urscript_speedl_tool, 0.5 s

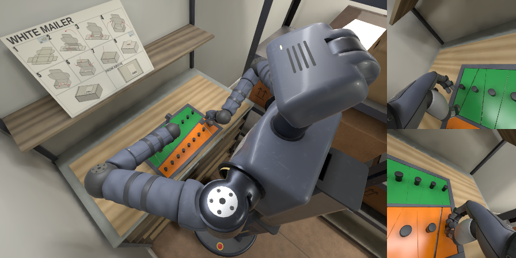R 106 851 617, -2 100 2, -29 -2 96, 6, tips 16 35 124, 23 58 125, 6 55 125, -10 43 56, -22 42 51. L -187 791 401, 0 100 0, 100 0 6, 36, tips 15 -21 124, 24 -72 125, 6 -72 125, -10 -40 66, -22 -39 59. Base. Camera 889, 1 83 56, 100 -1 0

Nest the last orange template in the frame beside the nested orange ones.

speedl(in_tool([0.000, 0.001, -0.006, 0.00, 0.00, 0.00]), a=5) # right
rq_move(228) # right
set_thumb([0.002, -0.029, 0.008]) # right
set_index([0.003, 0.018, 0.005]) # right
set_middle([0.001, 0.016, 0.006]) # right
set_ring([0.000, 0.000, 0.000]) # right
set_little([0.000, 0.000, 0.000]) # right
speedl(in_tool([-0.034, -0.019, -0.046, 0.00, 0.00, 0.08]), a=5) # left
rq_move(159) # left
set_thumb([0.000, 0.000, 0.000]) # left
set_index([0.000, 0.000, 0.000]) # left
set_middle([0.000, 0.000, 0.000]) # left
set_ring([0.000, 0.000, 0.000]) # left
set_little([0.000, 0.000, 0.000]) # left
set_base([0.000, 0.000, 0.000])
